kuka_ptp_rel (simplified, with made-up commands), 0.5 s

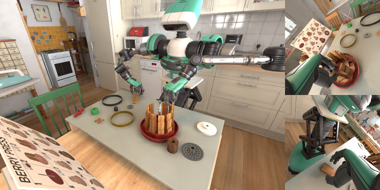R joints 54 68 -65 122 107 -78 -80, 301 -173 147, 0 -1 -100, -58 82 -1, 44, tips 15 17 124, 24 76 125, 6 77 125, -10 40 66, -21 39 59. L joints 111 80 -106 137 70 -58 36, 407 194 258, 0 4 -100, -90 44 1, 4, tips 14 -34 124, 23 -53 124, 4 -52 125, -10 -43 56, -22 -42 51. Torso joints 280. Base. Camera 902 507 595, -62 -64 -45, -71 71 -3

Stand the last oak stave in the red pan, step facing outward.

R: PTP_REL {A1 -1.49, A2 -0.90, A3 -0.91, A4 -1.64, A5 -1.61, A6 1.16, A7 -1.47}
R: GRIP(44.2)
L: PTP_REL {A1 -1.05, A2 -0.88, A3 -0.48, A4 -0.64, A5 -1.51, A6 0.89, A7 0.56}
L: GRIP(0.0)
